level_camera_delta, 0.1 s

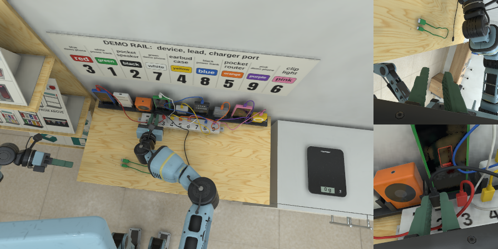R -150 1057 369, 11 43 90, 99 0 -13, 15. L -463 947 133, 86 51 -11, 50 -86 -6, 22. Base. Camera 1123, 0 95 30, 100 0 0

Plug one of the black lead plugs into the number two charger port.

R500506500500500500485 L500500500
